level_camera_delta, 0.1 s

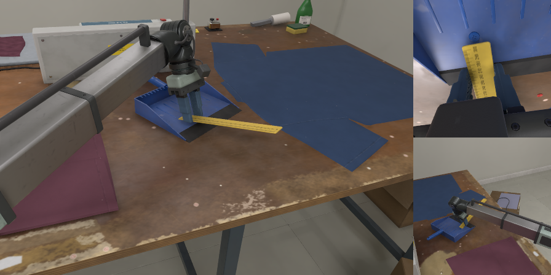R -7 487 801, 24 95 -19, 63 0 78, 33. Camera 522, 4 57 82, 100 -6 0

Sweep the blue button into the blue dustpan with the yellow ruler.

R521495496501500501467
